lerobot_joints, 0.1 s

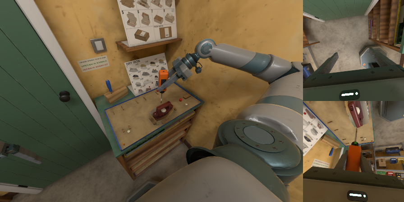R joints 75 91 -62 129 116 -58 -26, 467 -334 295, 35 61 -71, -87 50 0, 42. L joints 75 63 -72 122 87 -98 57, 497 344 142, 0 0 -100, 0 -100 0, 128. Torso joints 733. Base. Head -34 44. Camera 122 -47 621, 59 -40 -70, -56 -83 0
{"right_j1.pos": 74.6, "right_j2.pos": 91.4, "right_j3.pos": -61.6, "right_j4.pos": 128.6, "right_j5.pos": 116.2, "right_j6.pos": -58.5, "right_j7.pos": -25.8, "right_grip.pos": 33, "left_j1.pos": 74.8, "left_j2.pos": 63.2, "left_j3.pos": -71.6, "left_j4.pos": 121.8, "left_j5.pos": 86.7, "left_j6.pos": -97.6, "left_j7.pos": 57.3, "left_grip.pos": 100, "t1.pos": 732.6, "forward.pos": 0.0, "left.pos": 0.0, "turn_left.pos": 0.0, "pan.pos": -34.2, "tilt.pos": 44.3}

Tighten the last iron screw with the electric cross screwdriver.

{"right_j1.pos": 72.9, "right_j2.pos": 88.8, "right_j3.pos": -62.2, "right_j4.pos": 132.9, "right_j5.pos": 110.2, "right_j6.pos": -54.7, "right_j7.pos": -19.0, "right_grip.pos": 25, "left_j1.pos": 74.8, "left_j2.pos": 63.3, "left_j3.pos": -71.6, "left_j4.pos": 121.9, "left_j5.pos": 86.7, "left_j6.pos": -97.5, "left_j7.pos": 57.4, "left_grip.pos": 100, "t1.pos": 732.7, "forward.pos": -0.1, "left.pos": 0.0, "turn_left.pos": 0.0, "pan.pos": -34.2, "tilt.pos": 44.3}
